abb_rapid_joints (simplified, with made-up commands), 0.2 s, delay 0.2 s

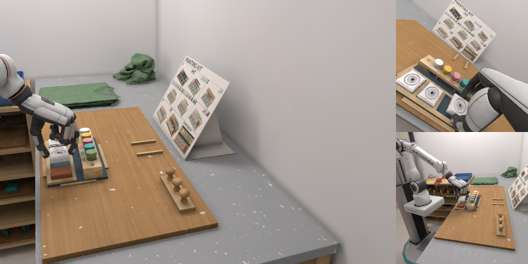R joints -3 -18 140 10 26 -30, 481 66 883, 0 -1 -100, 97 24 0, 32, tips 22 30 176, 21 103 178, 9 64 89, -14 60 80, -31 60 72. Torso joints 391. Base. Camera 733 -1030 1416, 14 91 -40, 99 -14 4
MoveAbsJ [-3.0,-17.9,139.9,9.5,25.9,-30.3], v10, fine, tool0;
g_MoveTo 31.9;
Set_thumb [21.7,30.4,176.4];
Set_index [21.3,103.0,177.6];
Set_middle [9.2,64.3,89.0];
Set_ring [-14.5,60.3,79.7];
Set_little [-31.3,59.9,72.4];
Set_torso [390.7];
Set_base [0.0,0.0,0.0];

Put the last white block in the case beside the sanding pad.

MoveAbsJ [-7.1,-16.6,142.4,6.1,20.4,-19.8], v100, fine, tool0;
g_MoveTo 16.5;
Set_thumb [22.3,40.6,175.0];
Set_index [22.5,92.0,175.6];
Set_middle [9.2,63.4,89.7];
Set_ring [-14.8,60.8,79.6];
Set_little [-30.3,59.0,72.8];
Set_base [-0.1,-0.1,0.0];
